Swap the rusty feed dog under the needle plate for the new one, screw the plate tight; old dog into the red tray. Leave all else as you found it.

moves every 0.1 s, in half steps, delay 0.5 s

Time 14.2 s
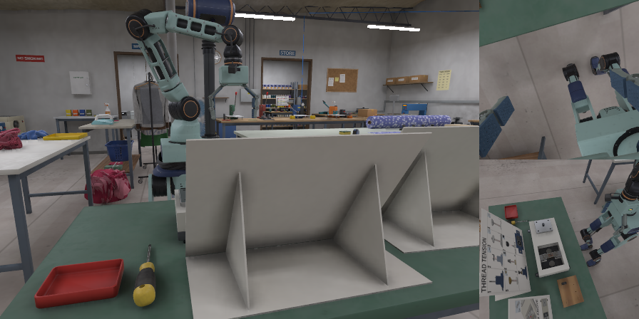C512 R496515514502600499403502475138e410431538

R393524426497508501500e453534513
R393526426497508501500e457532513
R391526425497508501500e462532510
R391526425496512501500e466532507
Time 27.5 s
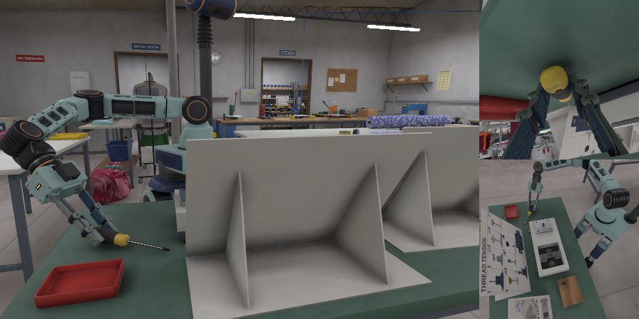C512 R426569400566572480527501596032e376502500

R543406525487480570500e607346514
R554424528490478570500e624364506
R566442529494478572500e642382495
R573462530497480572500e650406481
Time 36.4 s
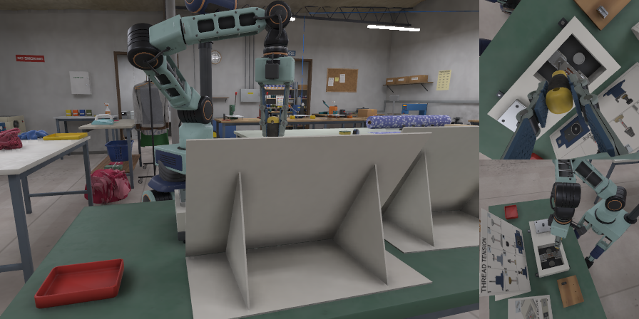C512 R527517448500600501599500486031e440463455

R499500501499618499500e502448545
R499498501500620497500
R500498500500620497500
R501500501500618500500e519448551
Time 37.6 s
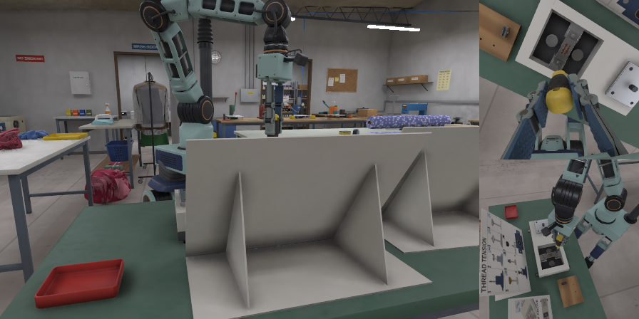C512 R527515449500600500438500422031e446433481

R502500496499620499500
R500500497499620499500e525488529
R500498500499620499500
R499500499500616500500
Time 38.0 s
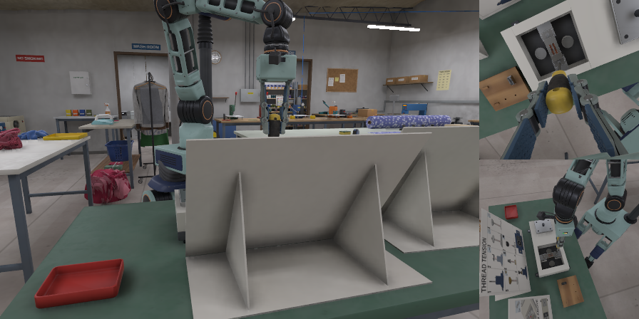C512 R527515449500600499401500510031e456424495

R499500499500618500500e515496513
R499500499500612500500
R499498499497568500500
R500498500499526501500
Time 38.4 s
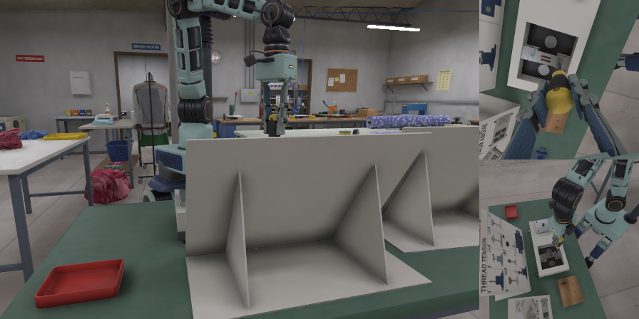C512 R527515448500600500438500578031e460422500

hold
hold
R499508501
R499516501501490499500
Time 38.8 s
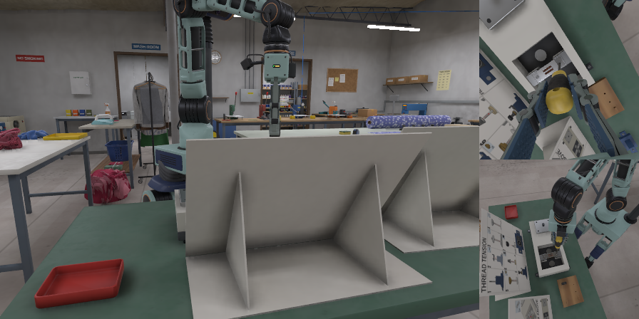C512 R527515448500600500525500597031e464420505

R500512500501450499500
R500506500500406500500e485506484
R500504500500384500500
R500504500500382500500e478508477
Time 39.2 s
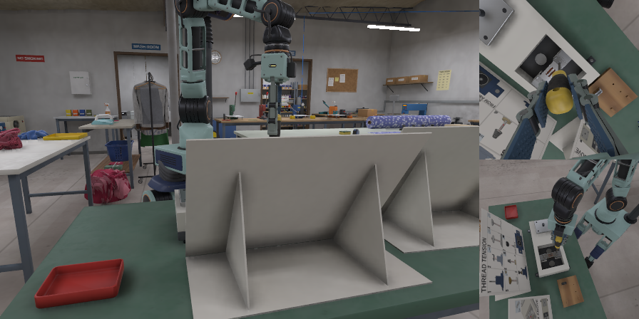C512 R527515448499600500530501595031e465421505

R500504500500380500500
R500504500500380500500
R500504500501380501500e470516462
R500504500501380501500
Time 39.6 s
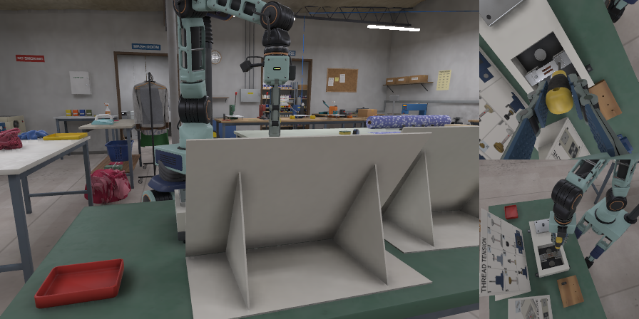C512 R527517448500600500494500600031e463421503

R499504499501380501500e462526451
R497504500500378500500
R497504500501380499500e460536444
R499504499501380501500
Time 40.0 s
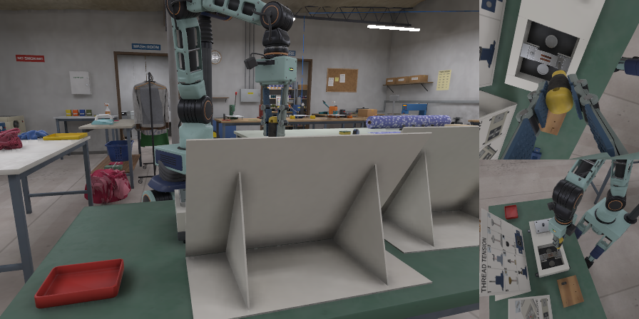C512 R527517448500600500419501558031e459423498

R497504497501382501500e468548437
R497504497501380501500
R497504497501380499500e472556438
R497504497500380500500
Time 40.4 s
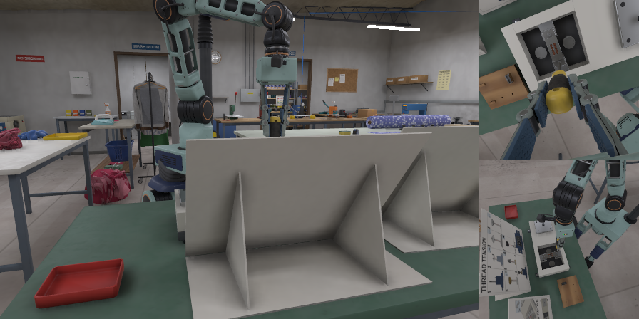C512 R527517449500600499404500472031e451428489

R500504497500378500500e484558443
R500504497500378500500
R500504497500382500500e491560450
R500504497500380500500
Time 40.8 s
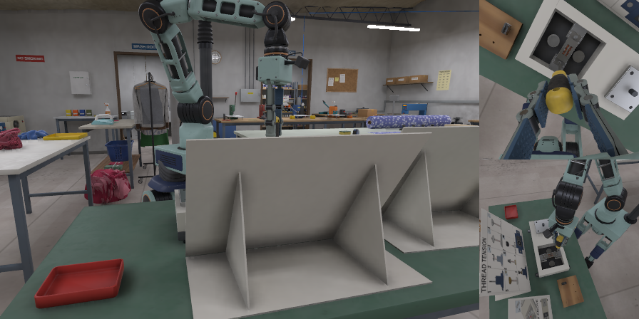C512 R527517449500600500461500408031e444437476

R500504497500380500500e498560458
R500502497500388500500
R500494497500428500500
R500486497500482500500
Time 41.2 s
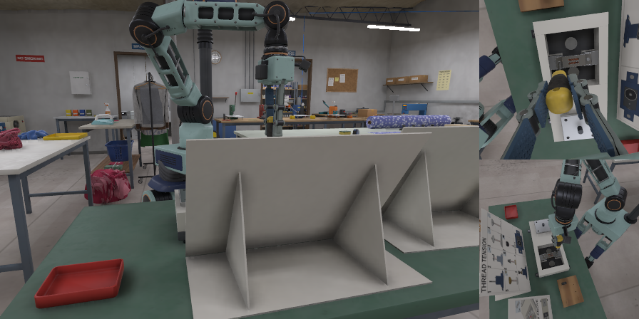C512 R527517449500600500548500412031e440448465

R500486500499544499500e497478514
R500494503499592499500e495458530
R499500501500616500500
R499500501500618500500e500446544
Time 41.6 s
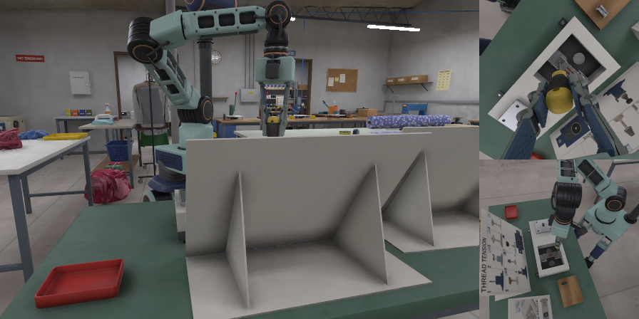C512 R527516448500600500598500480031e440460456

R500498500499620499500
R500498500499618499500e507446548
R500500503500618500500
R499500501501620499500
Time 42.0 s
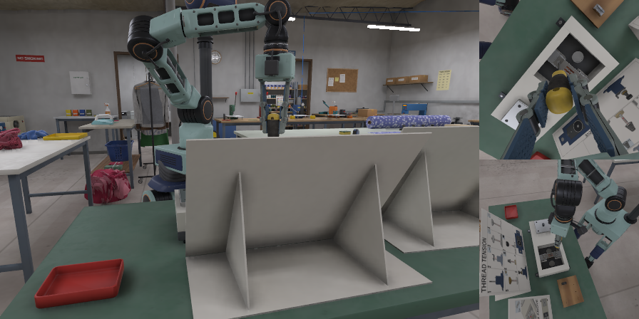C512 R527515448500600500585500447031e440453461

R500498500499618499500e518452554
R500498500499620499500
R503500500500618500500
R503500500500618500500e535460555
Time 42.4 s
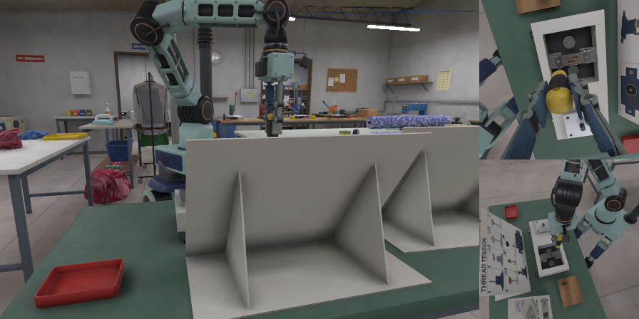C512 R527515448500600499523499403031e441444469

R503500500499618499500
R499500499499618499500e533470552
R500498500500620500500
R500500500500620500500e533480540
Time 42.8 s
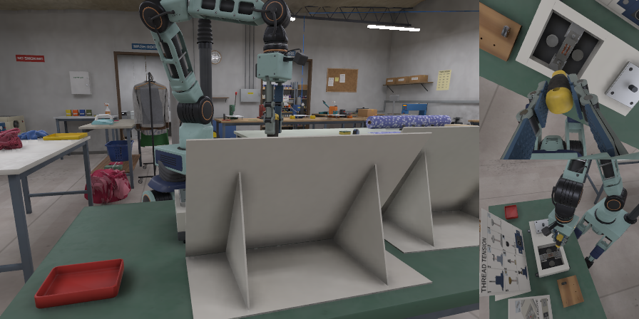C512 R527515449500600500438500422031e446433481

R501500499499620499500
R499500499499616499500e525488529
R499498499500620500500
R499500499500620500500
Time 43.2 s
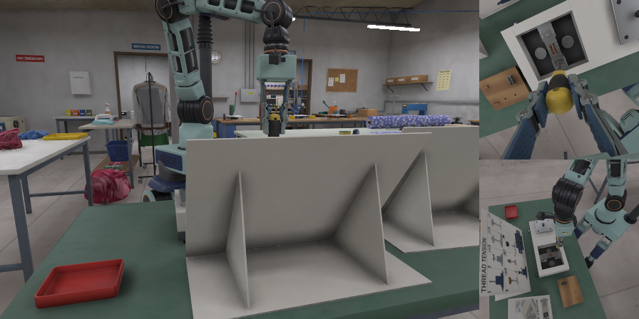C512 R527515448500600500400500499031e453425493

R500500500499618501500e517496517
R500500500499610501500
R499498499500570500500
R500498500499526499500
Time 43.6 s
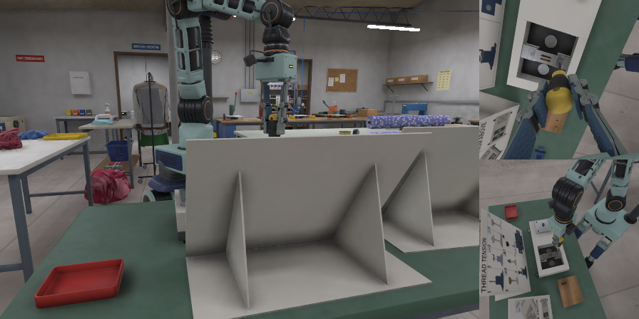C512 R527515448500600500445500584031e461421502

hold
R500500500500500500500
hold
R500502500
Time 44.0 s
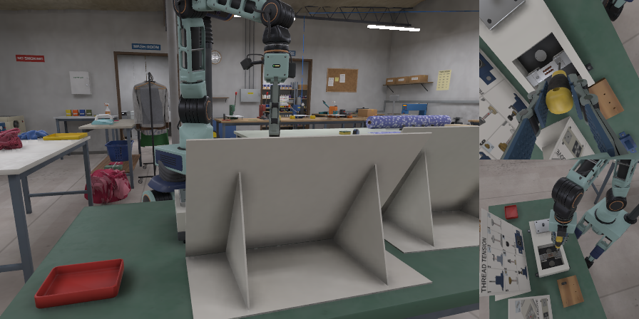C512 R527515448500600500518500598031e464421504

R500508500
R500514500501492501500
R500512500501452501500
R500506500500406500500e485504481
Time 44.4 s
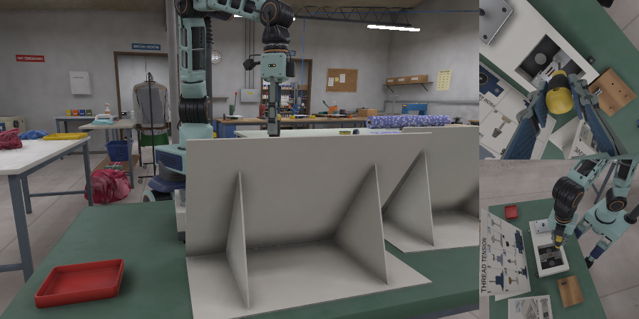C512 R527515448500600500529500596031e464421505

R499504501501384499500
R500504500503380500500
R501504501501380501500e477512473
R500504503500378500500
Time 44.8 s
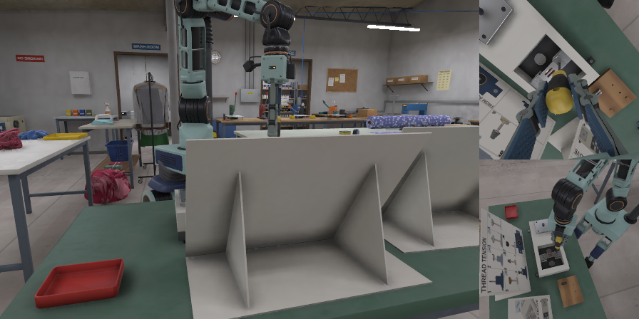C512 R527517448500600500523500597031e464421503

R497506500501378499500e467516462
R499506499503380500500
R500506500501380501500e463528450
R499506501500380500500
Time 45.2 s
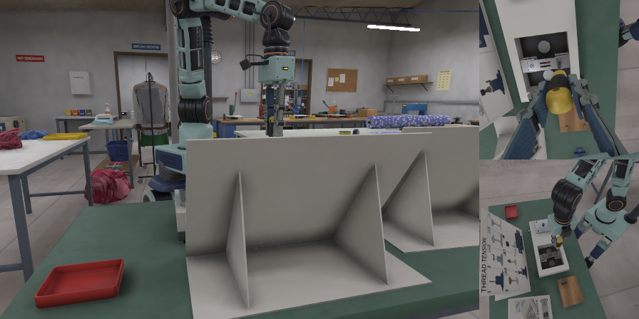C512 R527517448500600500443500582031e460422499

R497506500501380499500e459536442
R497506497503380500500
R499506499503378500500e466550435
R499506499503378500500
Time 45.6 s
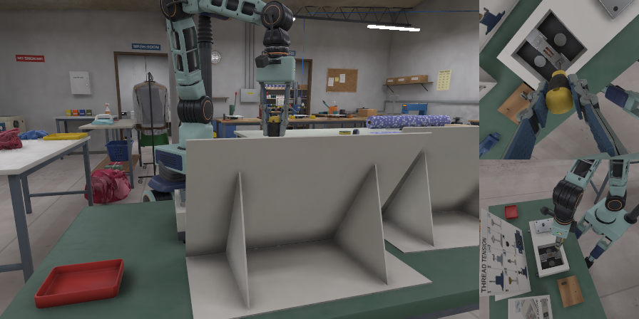C512 R527516448500600500401500517031e455425493

R499506499501380499500e472556438
R499506499501380499500
R499504499501380499500e482560443
R500504497500378500500
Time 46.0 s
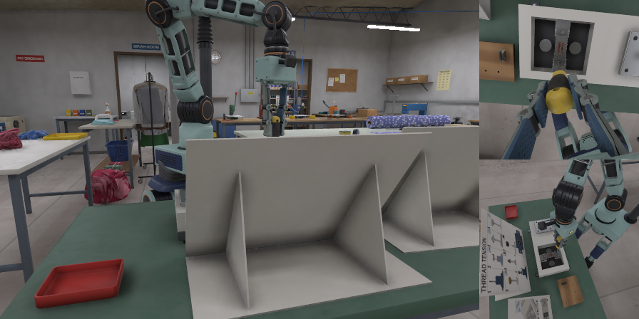C512 R527516449500600500424500435031e447432482

R500504497500376500500
R500504497501380499500e494562453
R500504497501380499500
R500504497501388499500e502558462
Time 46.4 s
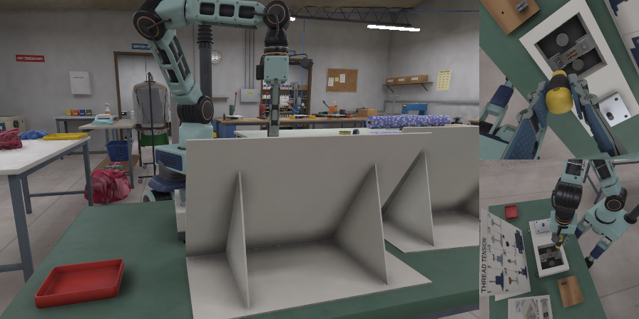C512 R527516449500600500515500401031e441446467

R501494499500428500500
R501486499500480500500
R500486500499544499500
R499494501499594499500e495456530
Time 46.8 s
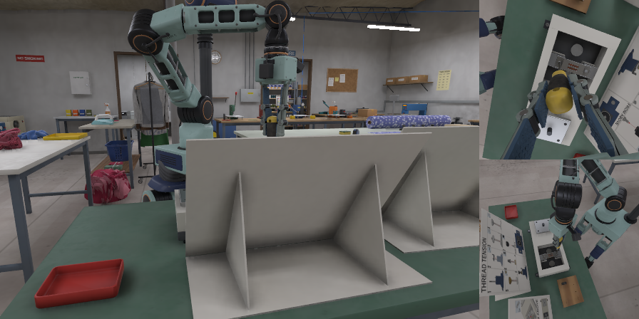C512 R527516448500600500587500450031e440458458

R499500501500616500500
R499500501500620500500
R500498500500618500500e503446544
R501498501499618499500
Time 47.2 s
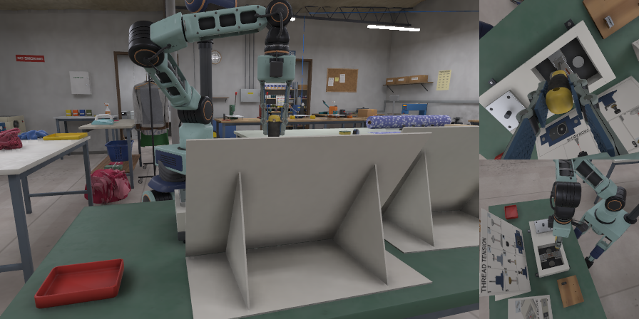C512 R527515448500600500599500489031e441461455

R500500500499618499500e510450548
R500500503500620500500
R500500500500618500500
R501500499500620500500e525450559
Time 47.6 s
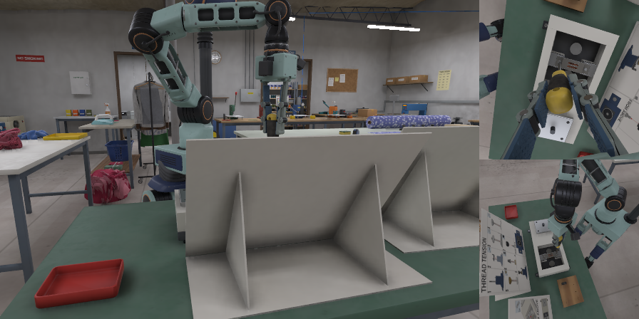C512 R527515448500600500553500415031e441447466

R500498500499618499500
R500498500500620500500e531460556
R500500500500620500500
R501500499500620500500e536470549
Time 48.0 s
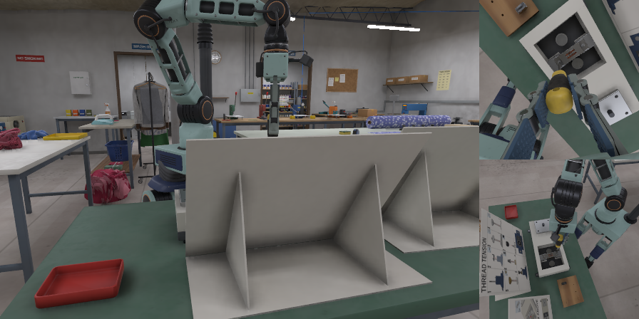C512 R527515449500600500467500405031e445436477

R500498500499618501500
R500498500499616501500e531480542
R501500499497616500500
R500500497499618499500e525488529
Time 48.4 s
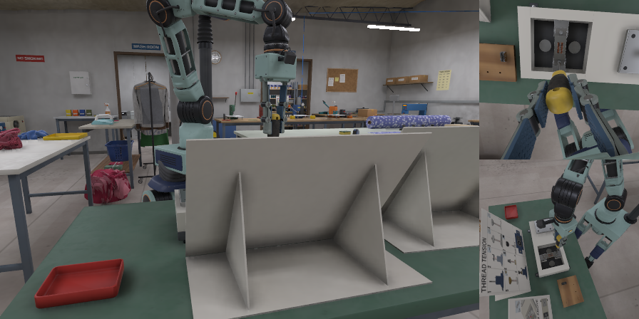C512 R527515449500600500410500456031e449429486

R500500500500620500500
R497500500500620500500
R499500499499616501500e515494519
R499500499499610501500
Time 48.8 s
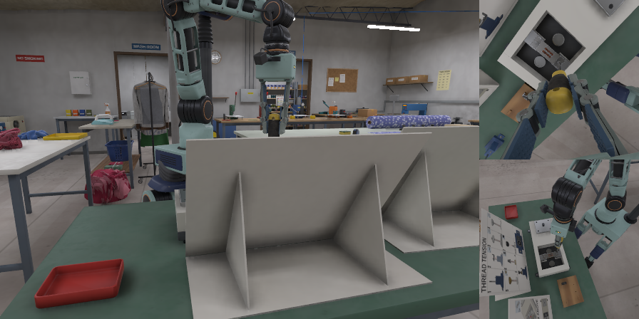C512 R527515448500600501410499543031e457423497

R499500499500568500500
R501498501500524500500
hold
hold
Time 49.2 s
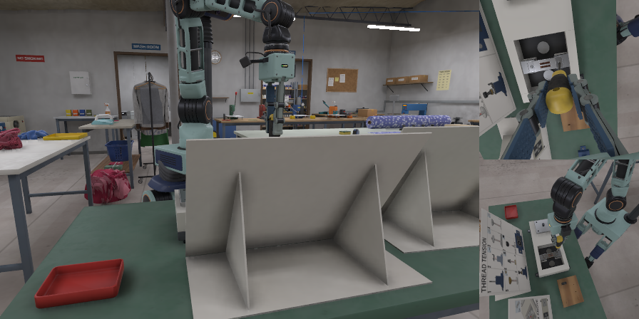C512 R527515448500600501477499597031e463421503

R499508499
R499516499500492500500
R500514500500450500500
R500506500500406500500e485506484
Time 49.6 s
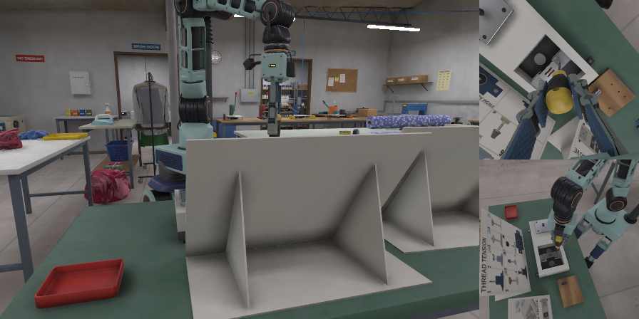C512 R527515448500600500529500596031e464421504

R500506500500384500500
R500506500501380501500e478508477
R500506500500380500500
R500506500500380500500e471512470
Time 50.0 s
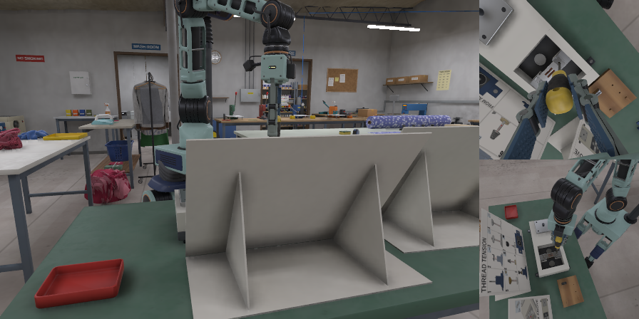C512 R527516448500600500523500597031e464421503

R499506501500380500500
R499506499501378501500e464522457
R499506499503378500500
R499506499503378500500e460532447
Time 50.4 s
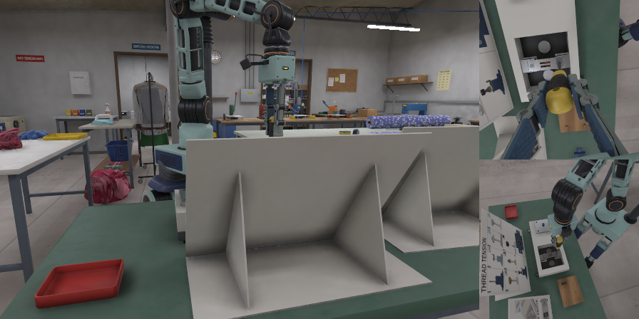C512 R527516448500600500442500581031e460422499

R497506500500380500500e460536444
R497506500500382500500
R497506497503380500500e465546440
R497506497501378501500
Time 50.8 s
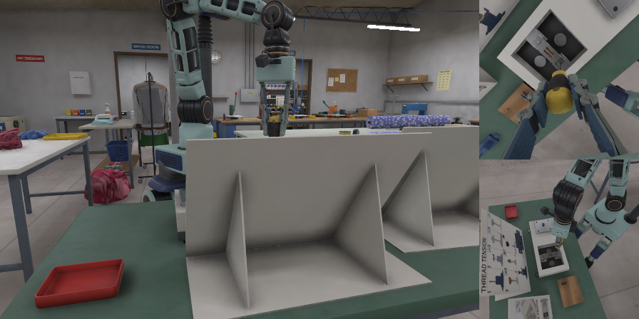C512 R527516449500600499402500517031e455425493

R499506499500380500500e473554440
R499506499500378500500
R497506497500380500500e483560444
R499506496500380500500
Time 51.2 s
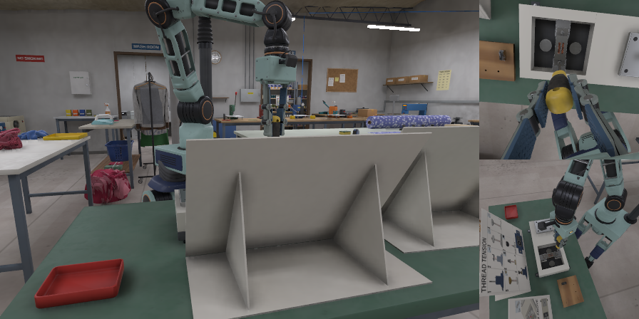C512 R527516449500600500425500434031e447432482

R500506497500380500500
R500506497500378500500e497560453
R500506497500380500500
R500504497501388499500e500558462
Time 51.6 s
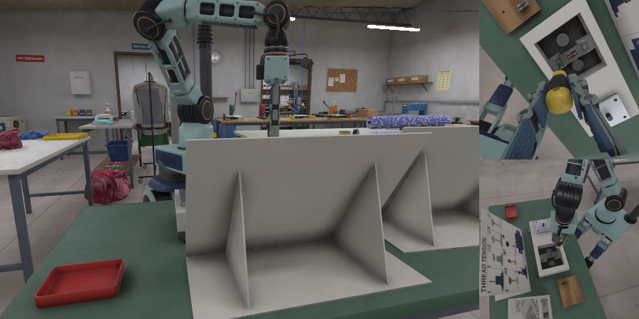C512 R527516449500600500516500401031e441446467

R500496497501430499500
R501486499500480500500
R500486500499544499500
R500494503499594499500e494456531
